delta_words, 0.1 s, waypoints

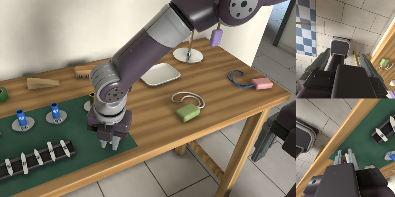R -63 522 457, -3 98 17, -98 -6 16, 19. L 246 343 247, 0 100 0, -56 0 83, 94. Camera 553, 4 63 78, 100 -7 0

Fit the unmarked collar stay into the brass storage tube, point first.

R down 9 ccw 1 L right 1 tipaway 0
